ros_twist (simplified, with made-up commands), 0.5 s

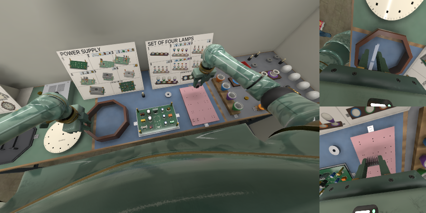R 460 -326 110, 1 -1 -100, 0 -100 1, 31. L 328 305 110, -1 1 -100, 100 1 -1, 23. Base. Camera 101 -13 628, 44 -9 -89, -21 -98 0

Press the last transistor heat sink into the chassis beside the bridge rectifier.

right_twist: {linear: {x: -0.136, y: 0.227, z: -0.004}, angular: {x: 0.00, y: 0.00, z: 0.00}}
right_gripper: {position: 0.020}
left_twist: {linear: {x: 0.000, y: 0.000, z: 0.000}, angular: {x: 0.00, y: 0.00, z: 0.00}}
left_gripper: {position: 0.023}
cmd_vel: {linear: {x: 0.000, y: 0.000}, angular: {z: 0.000}}
